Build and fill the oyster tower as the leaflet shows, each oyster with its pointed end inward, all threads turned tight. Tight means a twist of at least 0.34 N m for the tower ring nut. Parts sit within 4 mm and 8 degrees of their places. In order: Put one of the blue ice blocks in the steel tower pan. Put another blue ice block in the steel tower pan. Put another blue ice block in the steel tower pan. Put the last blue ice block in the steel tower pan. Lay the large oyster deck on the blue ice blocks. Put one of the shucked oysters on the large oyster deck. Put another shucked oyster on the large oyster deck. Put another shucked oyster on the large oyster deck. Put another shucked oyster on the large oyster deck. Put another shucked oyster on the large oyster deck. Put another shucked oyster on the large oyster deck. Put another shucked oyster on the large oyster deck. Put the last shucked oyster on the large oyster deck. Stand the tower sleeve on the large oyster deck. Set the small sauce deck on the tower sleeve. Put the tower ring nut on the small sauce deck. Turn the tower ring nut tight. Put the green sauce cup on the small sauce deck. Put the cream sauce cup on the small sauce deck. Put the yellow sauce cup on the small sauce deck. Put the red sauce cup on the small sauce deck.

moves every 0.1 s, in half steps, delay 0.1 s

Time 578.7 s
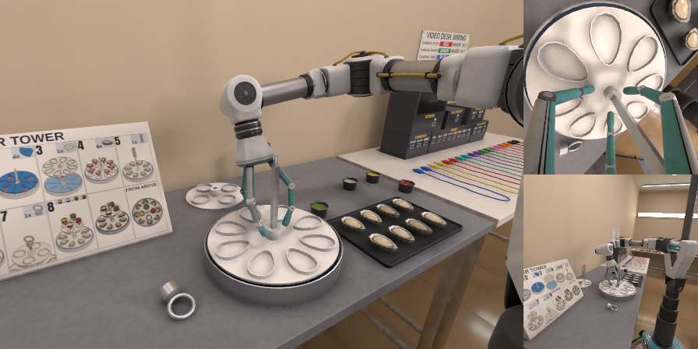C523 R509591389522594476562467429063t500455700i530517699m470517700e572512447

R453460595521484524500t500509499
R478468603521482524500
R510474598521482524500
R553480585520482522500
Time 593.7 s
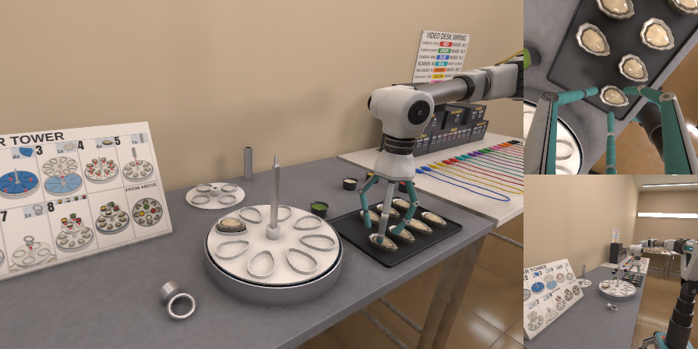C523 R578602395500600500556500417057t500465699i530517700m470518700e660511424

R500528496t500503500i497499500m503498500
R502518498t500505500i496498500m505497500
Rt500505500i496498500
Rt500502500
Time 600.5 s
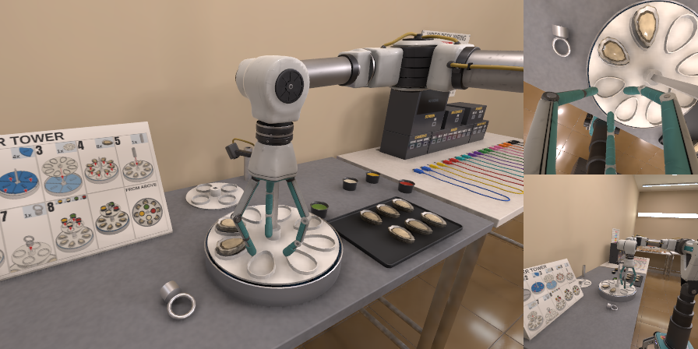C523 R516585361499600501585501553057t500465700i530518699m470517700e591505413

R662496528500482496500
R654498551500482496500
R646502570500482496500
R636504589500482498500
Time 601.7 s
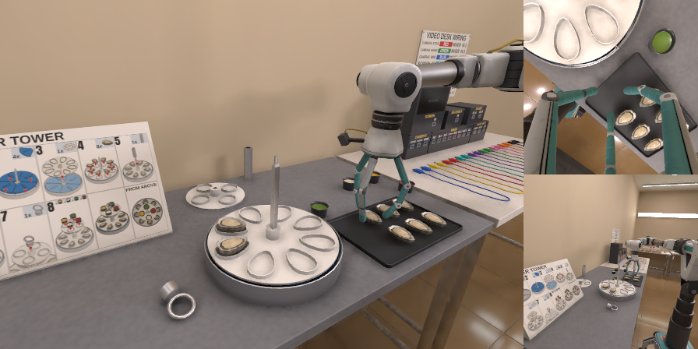C523 R573589403499600499566501575057t500465700i530518699m470517700e661508424

R557536623502488500500e568514479
R542540594502490500500
R527538566
R514528537
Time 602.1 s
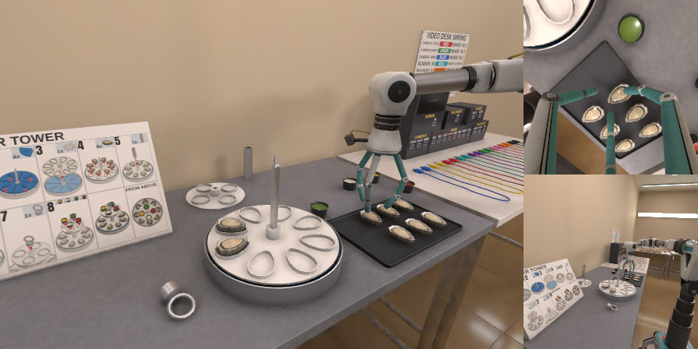C523 R581595421500600499561501579057t500465700i530518699m470517700e669510421

R508518517
hold
hold
hold
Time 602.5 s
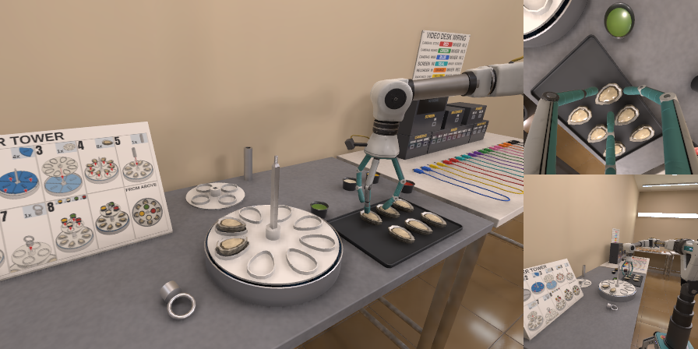C523 R582598425500600499561501580057t500465700i530518699m470517700e670510421

hold
R498508498
R498518500
R498528502502500498500
R498534502
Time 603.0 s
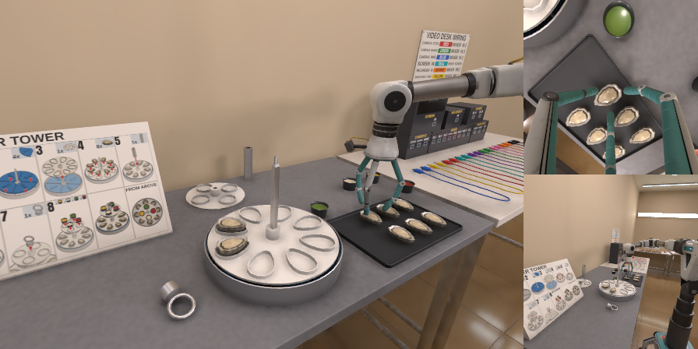C523 R582600425500600500561500580057t500465700i530518699m470517700e669511421

R500532498
R500528496t500503500i498499500m503499500
Rt500506500i496498500m505498500
hold
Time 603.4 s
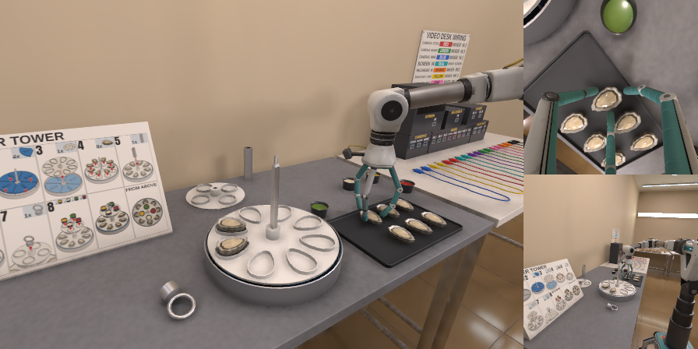C523 R582605425501600500561500580053t500468700i529517699m472516700e668513421

R500502498t500504500i496497500m503498500
Rt500504499i497498499m504497499
Rt500508498i492495498m509494498
R500496498
R500482498i492495498m509494497
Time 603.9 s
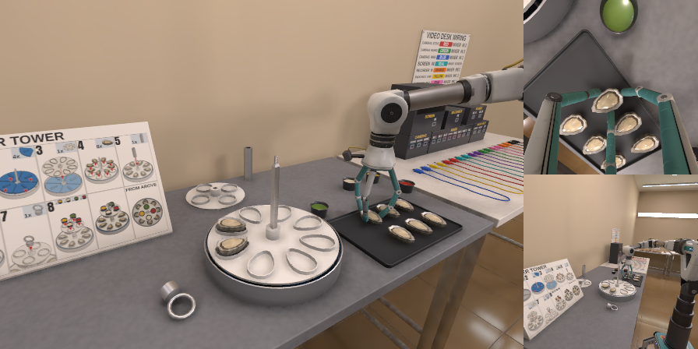C523 R582606426501600500561500580044t500472699i525515699m475515699e668513421

R498464496500502500500m509494498
R487444489500514500500
R472430483500530500500
R449418471500552500500
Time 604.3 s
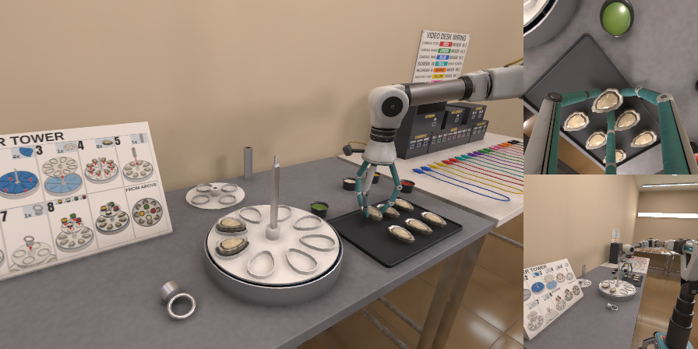C523 R581599425500600500565500576044t500472699i525514699m476515699e668511422

R432414461500568500500e443472516
R419416454500578500500e427470517
R415422450500582500500i493496499m508495498e419466516
R413432450500584500500e413474515
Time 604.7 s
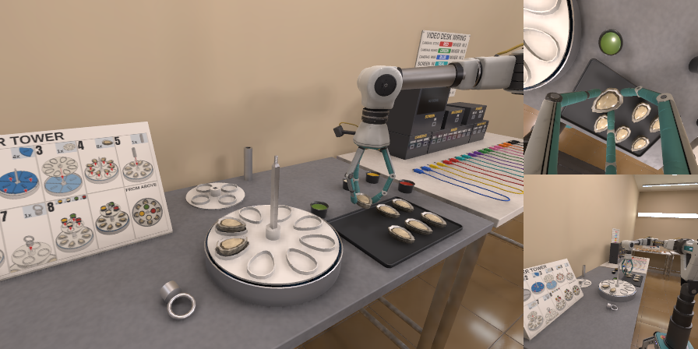C523 R570587419500600500588500547044t500472699i525514699m476515699e658507424

R410440449500586500500i494496499m507495498e413478513
R406450449502586500500t500506499e404482510
R402458445502586500500t500505499i495497499m506495498e402480506
R400472444502586500500
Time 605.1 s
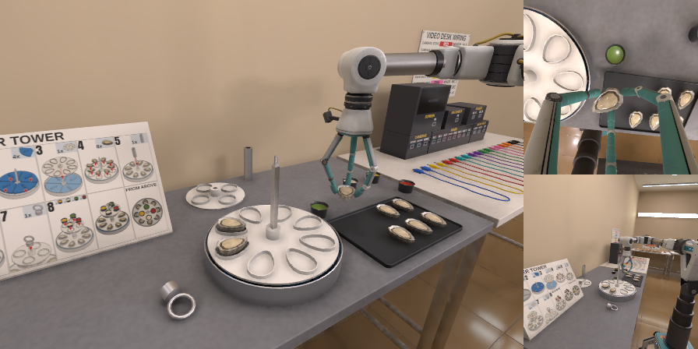C523 R556579411501600500600499503044t500472699i525514699m476515699e643503426

R398488442500584500500m505495498
R406512447500576502500
R421532454500566502500m506495498
R446544467500552502500t500506499i494496498m507495498
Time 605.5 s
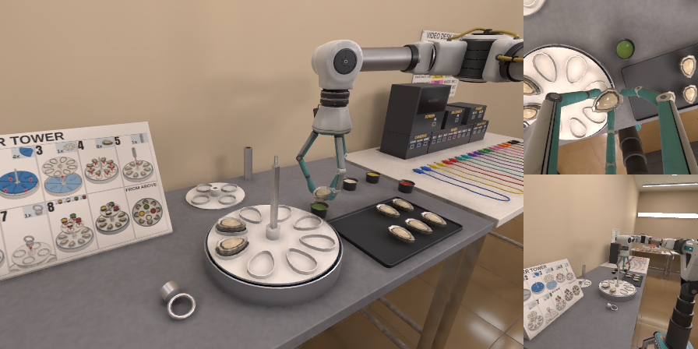C523 R541580404501600500593499463044t500472699i525515699m475515699e627502425

R468544479500538502500i493496498m508494498
R485534487500524502500
R493520493
hold
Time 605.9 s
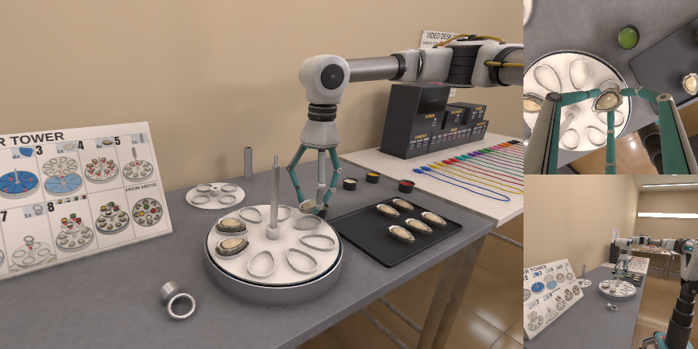C523 R537586401500600500585500447044t500472699i524514699m475514699e622505424

R498502496500502500500
hold
R500498498
hold
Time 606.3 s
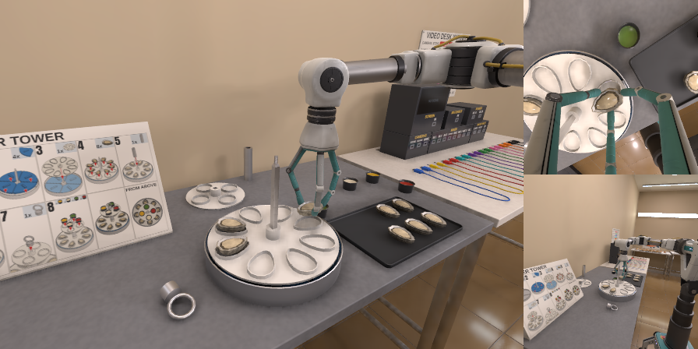C523 R537586401500600500585500447044t500472699i524514699m475514699e622506424

hold
R500508498i495496499
R498518500502498502500
R498530500
R498536500m507495499
R500534498
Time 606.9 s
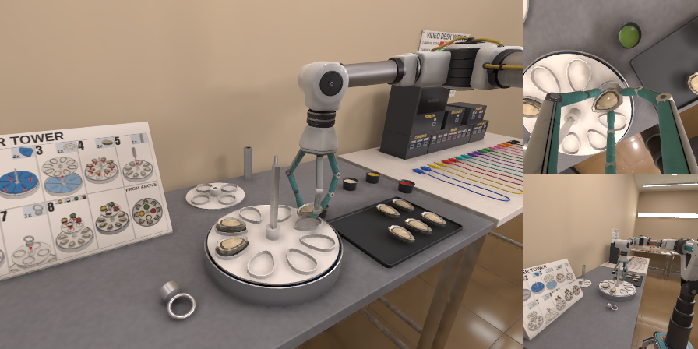C523 R536589401499600500585500447044t500472699i525514699m476514699e622507424

R500528498t500504499i496498499m505496499
R500518498500500500500t500501500i499499500m502499499
Rt500499500i501500500m500500499
Rt500499500i501501500m499500500
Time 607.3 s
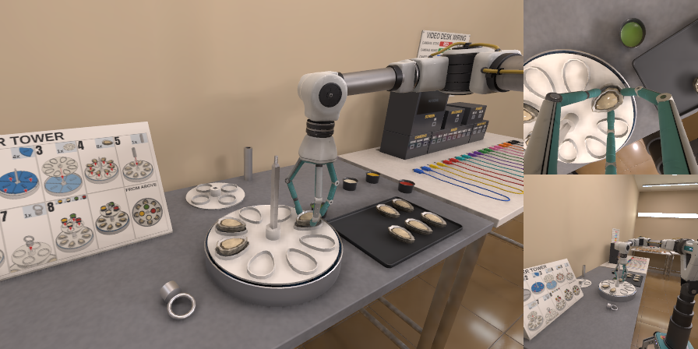C523 R536594402499600500585501447045t500471700i525514699m475515700e622509424

Rt500498500i502501500m498501500
Rt500498500i502501500m498501500
Rt500497500i503502500m497502500
Rt500497500m497501500
hold
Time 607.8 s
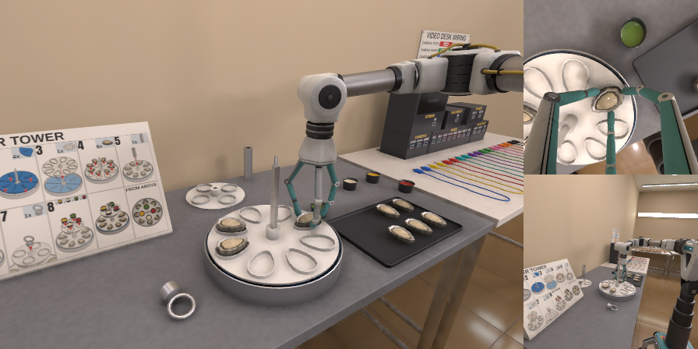C523 R536594402499600500585501447054t500466700i529517699m471517699e622509424

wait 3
R500484496t500499500i501501500m499501500
R504468498
R516458498500504500500t500499500
R534456499500510500500e535478505
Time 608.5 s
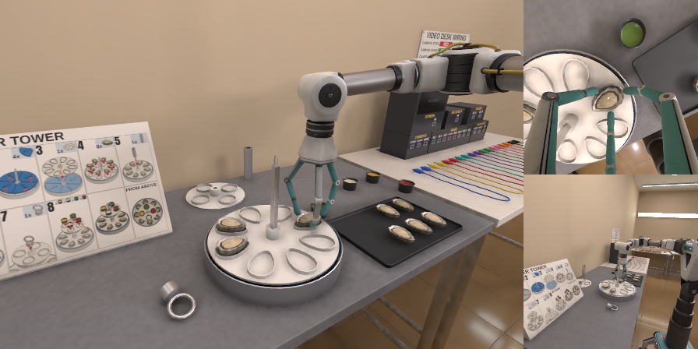C523 R537592402499600500585501447057t500465700i530517699m470517699e622508425

R568460499500518500500e569476507
R599464502500526500500
R629474503500534500500
R645482504500542498500
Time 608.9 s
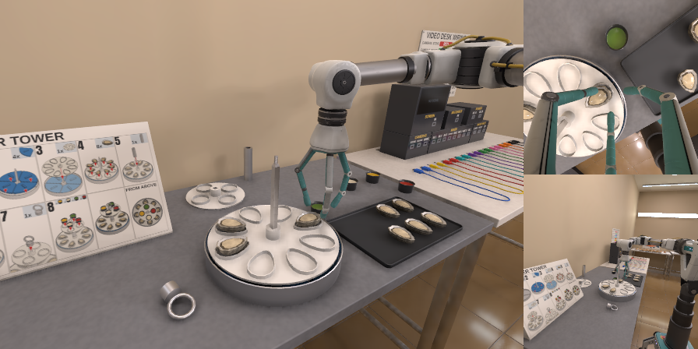C523 R547586402499600500580501439057t500465700i530518699m470518699e635505426

R653492505500546498500
R655502505498548498500
R655514505498548498500
R651526503498546498500
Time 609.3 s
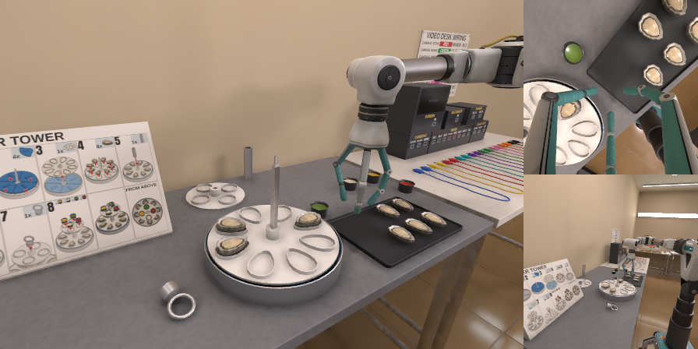C523 R570585404499600500563501422057t500465700i530518699m470518699e660506424

R633540501500540498500
R609552501500534498500
R572554499500524498500
R544550500500518498500
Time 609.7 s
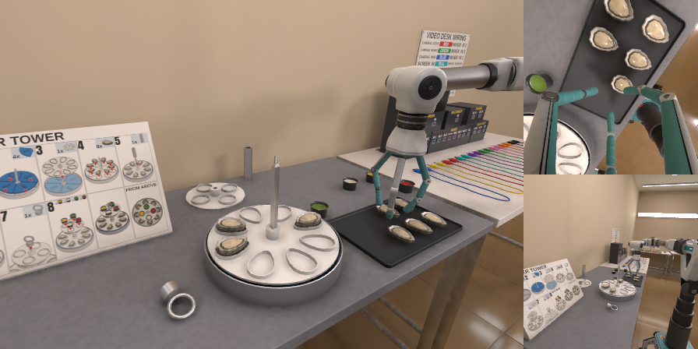C523 R590592405499600500545500411057t500465700i530518699m470518699e679509417

R520536498
R508522497
hold
hold
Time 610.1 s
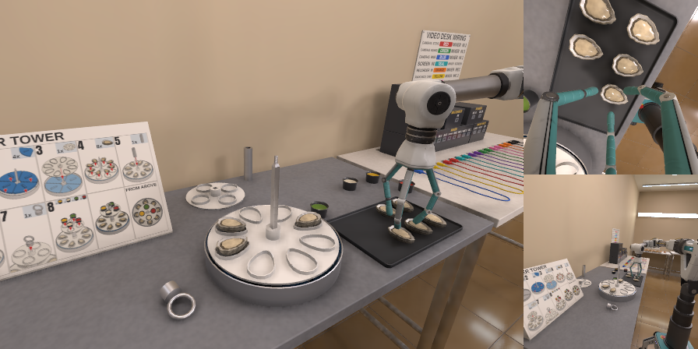C523 R594598405500600500540500408057t500465700i530518699m470518699e681511417

hold
hold
R500508496500502500500
R500520496
R500530496
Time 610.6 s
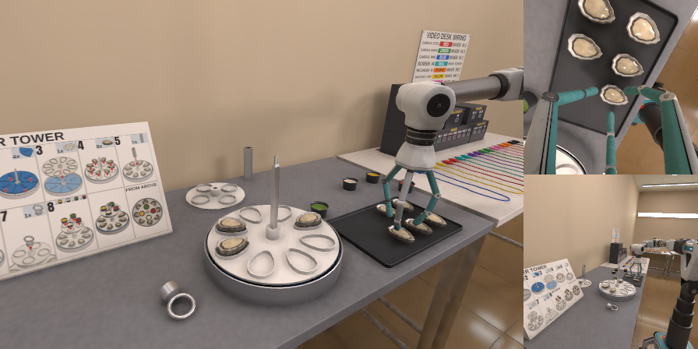C523 R594599405500600500539500408057t500465700i530518699m470518699e680511417

R500536498
R500534498
R500528498t500503500i498499500m502499500e500502500
R500518498t500505500i496498500m504497500
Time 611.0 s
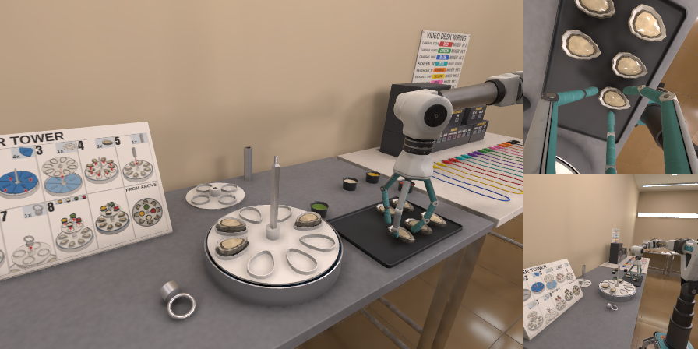C523 R594604405500600499539500408056t500465700i530517699m470517699e679512417

R500508498t500505500
Rt500504500i496497500m504498500
Rt500505499i495497499m505497499
Rt500501500i499499500m502499500
Rt500503499i496498499m504498499
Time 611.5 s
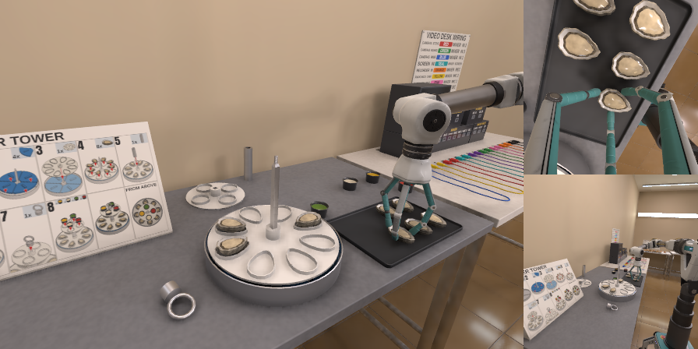C523 R594606405500600500539500408046t500471699i526515699m474515699e679512417

Rt500507499i491495498m509495498
R500494498t500507498
R500482496m509495498
R497466494500498500500t500505499i493496498m508496498
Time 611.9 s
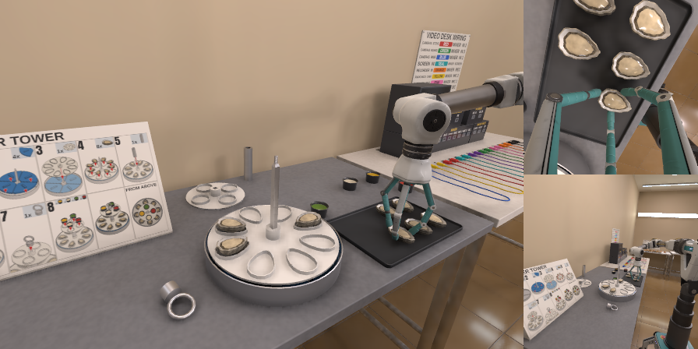C523 R594605405500600500539500408044t500473699i525514699m475514699e679512417

R488454483500488500500m507496498
R475446468500476500500i492496498m508495498
R454440446500456500500
R433436428502440500500
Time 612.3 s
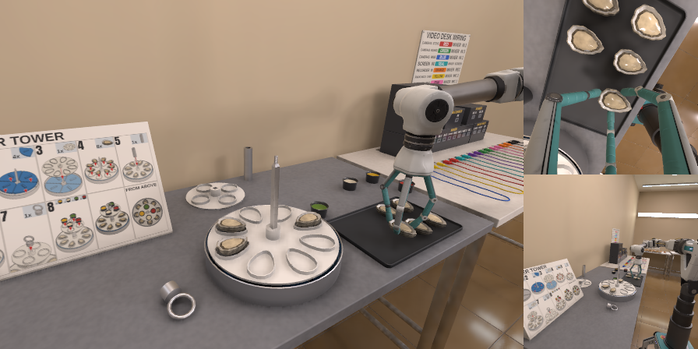C523 R591598402500600500548500412044t500472699i525514699m475514699e677510418

R417436418502426500500e397474536
R407438415500420500500i493497498m507496498
R403444417500414500500t500504499
R402450421500414500500
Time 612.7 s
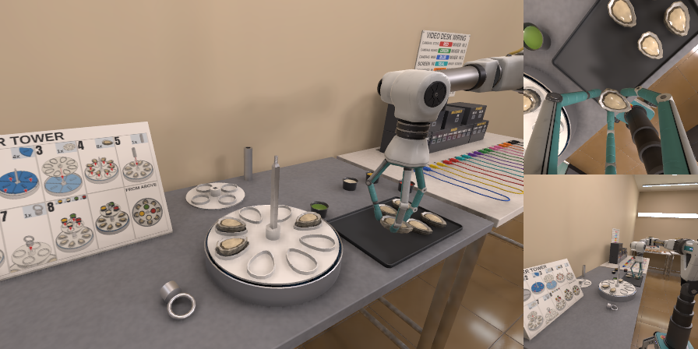C523 R578589389500600500579500438044t500472699i525515699m475514699e658506424

R400454426500412500500
R400460430500412500500t500505499i493496498m509496498
R397462434498412500500t500506499i492496498e373478501
R397466438500412500500
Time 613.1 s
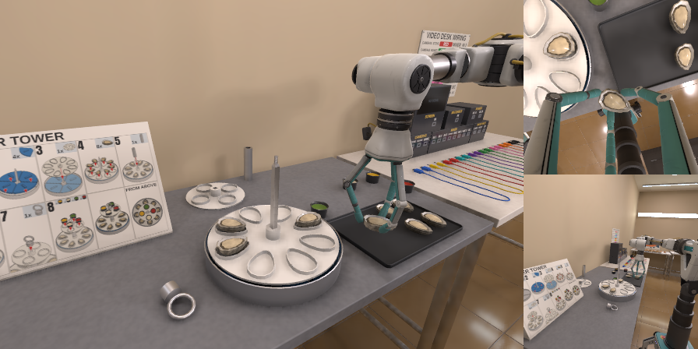C523 R563583379500600500598500481044t500472699i525514699m475514699e636503426

R394468442500412500500m509495498
R392472446500412500500
R390476449500412500500t500505499i493496498m508496498
R387480451498412502500
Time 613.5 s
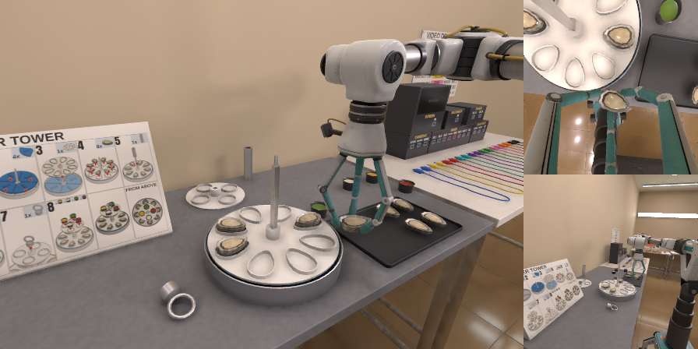C523 R546578371501600500596499527044t500473699i525514699m475515699e616501423

R383486455500412502500t500504499i493497499m507496498
R377490458500412502500
R372498463500414502500e387504451
R368506467500414502500e390508447
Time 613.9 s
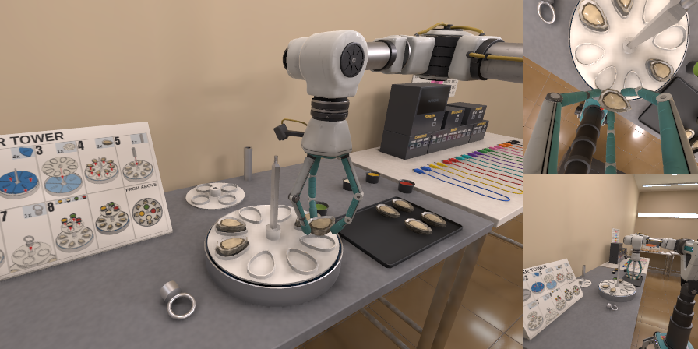C523 R528577364501600500574500568044t500473699i525515699m475515699e598501417

R371522473500420502500e402514447
R381534480500426502500e415526450
R410542487500442502500
R443544492500458502500
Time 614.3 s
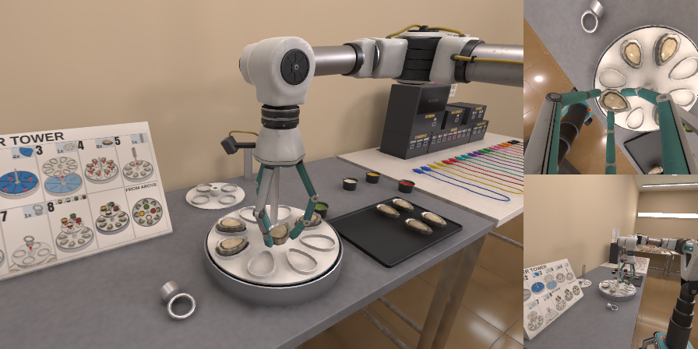C523 R509581361501600500542500591044t500473699i525515699m475515699e583504408

R470532497500474502500
R488520497
hold
hold
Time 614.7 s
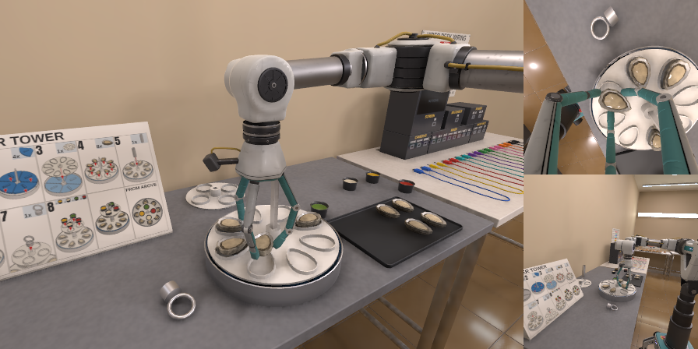C523 R505586361500600500531500595044t500473699i525515699m475515699e581506407

Rm507497498
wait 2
R501508494502500502500
R501520492502500504500i492496498m508496498
R501532492
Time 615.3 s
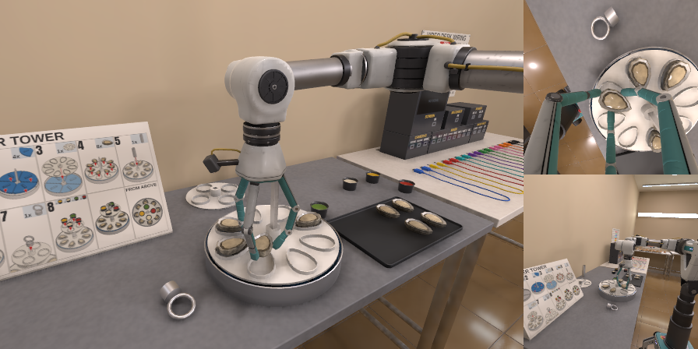C523 R505587361500600500531500595044t500473699i525515699m475515699e581507407

R501538494
R502536498
R502530498t500503500i494497499m506497499
R500518498t500501500i498499500m502499500
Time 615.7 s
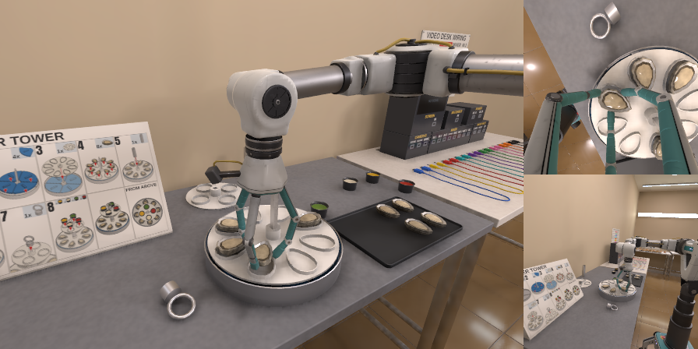C523 R505592360499600501531500595044t500473699i525515699m475515699e581510407

Rt500499500i501500500m499500500
Rt500499500i501501500m499501500
R500500496t500498500i502501500m498501500
Rt500498500i502501500m498501500
